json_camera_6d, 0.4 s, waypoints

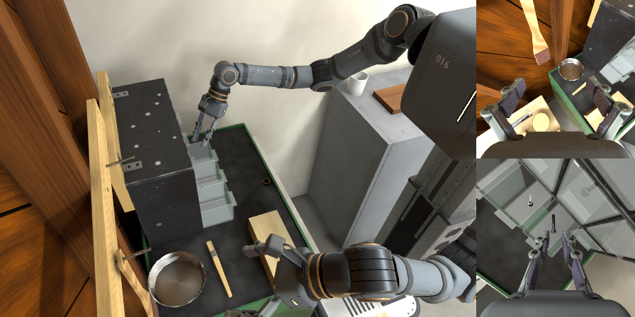R -124 -66 1100, -38 85 37, -86 -47 19, 23. L -1 216 584, -78 27 56, 25 -69 67, 106. Camera 894, -1 -68 -73
{"right": {"position": [-0.124, -0.066, 1.100], "rotation": [-0.334, 0.244, -0.910, -0.861, -0.472, 0.190], "gripper": 0.023}, "left": {"position": [-0.001, 0.216, 0.584], "rotation": [-0.570, -0.669, -0.476, 0.251, -0.694, 0.674], "gripper": 0.106}}

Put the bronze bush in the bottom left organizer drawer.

{"right": {"position": [-0.013, -0.016, 1.090], "rotation": [-0.439, 0.076, -0.895, -0.768, -0.550, 0.329], "gripper": 0.037}, "left": {"position": [0.000, 0.215, 0.584], "rotation": [-0.570, -0.669, -0.477, 0.250, -0.694, 0.675], "gripper": 0.106}}
